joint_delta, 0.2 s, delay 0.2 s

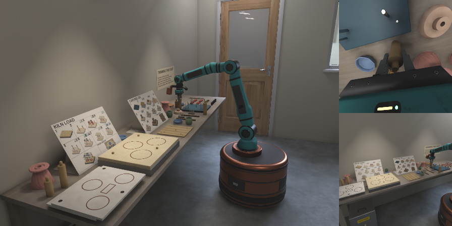R joints 32 12 97 0 71 -7, 656 -379 92, 0 0 -100, 43 90 0, 33. Base. Camera 745 2035 648, 1 -96 -27, -100 0 -3

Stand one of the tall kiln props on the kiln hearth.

R496489480501530504467
